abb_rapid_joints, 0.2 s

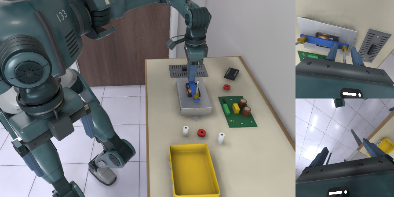R joints 108 42 -90 113 -73 96 -108, 391 -144 946, 0 0 -100, 0 100 0, 110. L joints 78 85 -78 120 89 -91 79, 354 376 832, 0 0 -100, -68 73 0, 41. Torso joints 267. Base. Camera 710 -232 1325, -52 54 -66, 74 67 -3
T_ROB_R: MoveAbsJ [108.1,42.2,-89.9,113.5,-72.7,95.6,-107.9], vmax, fine, tool0;
T_ROB_R: g_MoveTo 110.0;
T_ROB_L: MoveAbsJ [78.4,84.6,-78.3,120.5,89.1,-90.5,78.8], vmax, fine, tool0;
T_ROB_L: g_MoveTo 41.1;
Set_torso [267.0];
Set_base [0.0,0.0,0.0];

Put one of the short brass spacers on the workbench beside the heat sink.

T_ROB_L: MoveAbsJ [78.5,84.4,-78.2,120.3,89.2,-90.7,78.8], vmax, fine, tool0;
T_ROB_L: g_MoveTo 9.1;
